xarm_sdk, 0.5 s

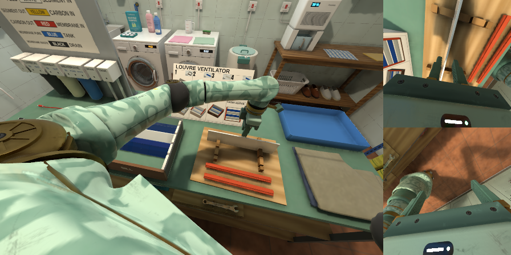R 258 -512 163, 0 0 -100, 0 -100 0, 110. L 564 85 131, -1 0 -100, -93 -38 1, 26. Base. Head 37 49. Camera 124 46 586, 53 39 -75, 60 -80 0
right.set_servo_cartesian([258.1, -512.1, 162.7, 180.0, 0.1, 0.0])
right.set_gripper_position(850)
left.set_servo_cartesian([563.8, 85.2, 130.7, 179.5, 0.3, -67.9])
left.set_gripper_position(200)
base.move(0.0, 0.0, 0.0)
head.move(36.7, 48.9)

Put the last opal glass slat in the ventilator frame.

right.set_servo_cartesian([258.1, -511.6, 163.0, 180.0, 0.0, 0.0])
left.set_servo_cartesian([567.1, 82.1, 111.0, 180.3, -0.1, -67.9])
